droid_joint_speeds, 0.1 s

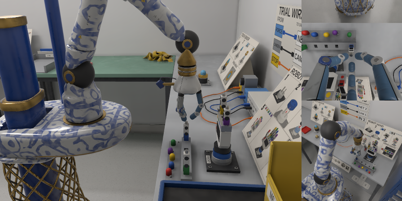R joints 20 17 13 119 -5 44 -60, 442 -58 918, 1 0 -100, 55 83 1, 20, tips 0 -18 146, 16 9 147, -15 9 146. Torso joints 500. Base. Camera 378 -903 1311, -7 93 -37, 100 6 -4

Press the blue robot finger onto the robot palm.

[0.00, 0.07, -0.01, 0.04, -0.03, -0.11, 0.01, 0.86, 0.000, 0.000, 0.000, 0.000, 0.000, 0.000, 0.000, 0.000, 0.000, -0.001, 0.000, 0.000, 0.00]
